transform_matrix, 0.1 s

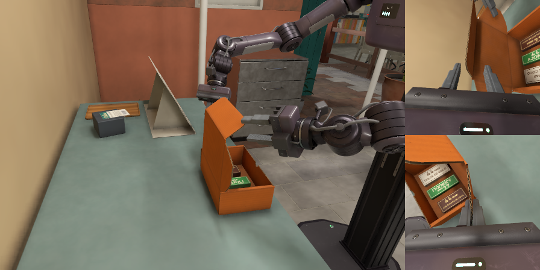R 651 -114 949, 31 53 -79, 87 -49 1, 2. L 611 146 1038, 61 -75 -25, -38 -1 -92, 44. Base. Camera 859 697 1314, -20 -87 -45, -98 21 4
right matrix: 0.381 0.871 0.309 0.651 0.693 -0.490 0.528 -0.114 0.612 0.013 -0.791 0.949; gripper: 0.002
left matrix: -0.694 -0.385 0.608 0.611 -0.657 -0.006 -0.754 0.146 0.294 -0.923 -0.248 1.038; gripper: 0.044
base: 0.000 0.000 0.000

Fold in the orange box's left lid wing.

right matrix: 0.385 0.871 0.304 0.650 0.687 -0.491 0.536 -0.113 0.617 0.002 -0.787 0.948; gripper: 0.000
left matrix: -0.629 -0.521 0.577 0.609 -0.665 -0.023 -0.747 0.161 0.403 -0.853 -0.332 1.047; gripper: 0.052
